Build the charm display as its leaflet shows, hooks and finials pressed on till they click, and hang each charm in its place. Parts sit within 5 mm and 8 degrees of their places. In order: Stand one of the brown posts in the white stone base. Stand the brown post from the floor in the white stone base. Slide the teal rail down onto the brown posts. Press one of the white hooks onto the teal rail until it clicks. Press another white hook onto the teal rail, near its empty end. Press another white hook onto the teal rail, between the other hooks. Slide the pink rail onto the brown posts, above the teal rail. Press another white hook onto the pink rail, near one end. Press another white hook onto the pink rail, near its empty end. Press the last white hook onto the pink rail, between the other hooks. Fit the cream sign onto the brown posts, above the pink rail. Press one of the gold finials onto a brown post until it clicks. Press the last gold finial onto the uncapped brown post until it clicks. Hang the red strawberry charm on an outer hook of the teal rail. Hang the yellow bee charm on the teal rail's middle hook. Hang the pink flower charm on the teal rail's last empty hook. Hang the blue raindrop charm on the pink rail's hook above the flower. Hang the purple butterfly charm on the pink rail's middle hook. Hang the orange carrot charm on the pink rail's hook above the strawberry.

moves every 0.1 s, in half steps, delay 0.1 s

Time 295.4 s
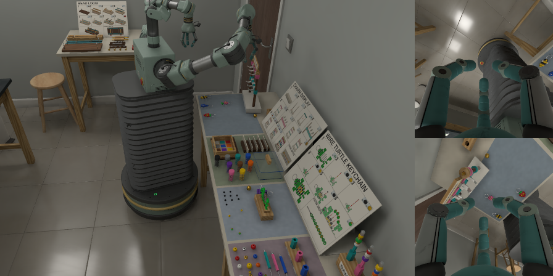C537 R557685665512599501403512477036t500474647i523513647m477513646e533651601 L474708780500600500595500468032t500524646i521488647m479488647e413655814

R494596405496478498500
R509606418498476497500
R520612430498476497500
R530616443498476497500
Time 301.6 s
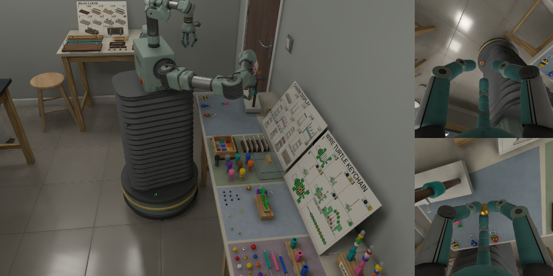C537 R563729652513599506435513425013t500487645i512508646m486508646e534680582 L474708780500600500595500468032t500524646i521488647m479488647e413655814

R456378548500466500500
R459380556500464500500
R468382564501464502500
R475386574501464502500
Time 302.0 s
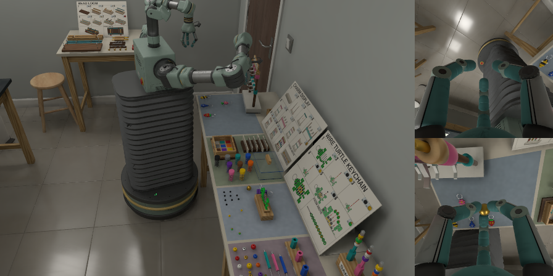C537 R556709660512599508452513413013t500487645i512508646m486508646e534668587 L474708780500600500595500468032t500524646i521488647m479488647e413655814

R487392582500466500500
R496398591500466500500
R508406597502466499500
R520418603502466499500
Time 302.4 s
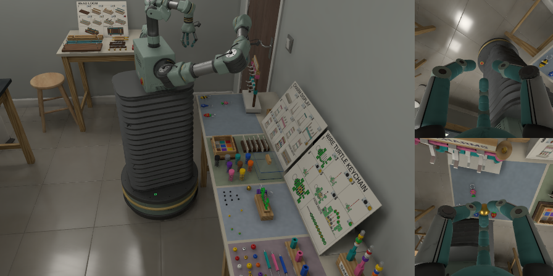C537 R554689676509599511472513405013t500487645i512508646m486508646e535653605 L474708780500600500595500468032t500524646i521488647m479488647e413655814

R536432608502466499500
R548448611502470499500t500523486m532483475
R563466610502478499500
R570484607
